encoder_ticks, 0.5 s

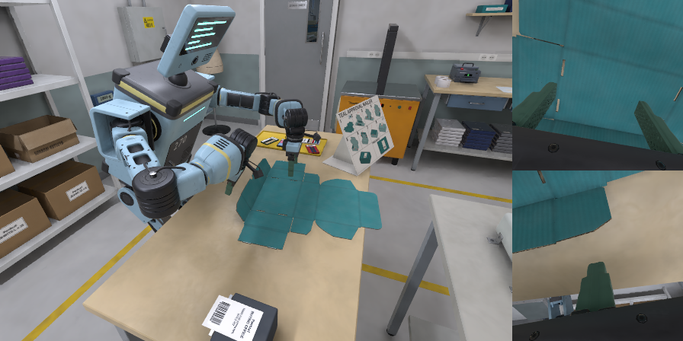R joints 109 46 -84 120 -77 98 -105, 366 -184 111, -31 0 -95, 0 -100 -1, 0. L joints 108 14 -78 78 -100 97 -117, 558 44 111, 0 -2 -100, 1 -100 2, 100. Torso joints 397. Base. Camera 690 -885 650, -26 82 -51, 96 29 -2
3292,2572,1093,3416,1169,3158,856,0,3280,2208,1164,2940,907,3155,720,100,397,0,0,2048

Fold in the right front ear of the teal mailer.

3232,2567,1062,3397,1094,3118,832,0,3190,2203,1109,2901,839,3051,694,100,397,0,0,2048
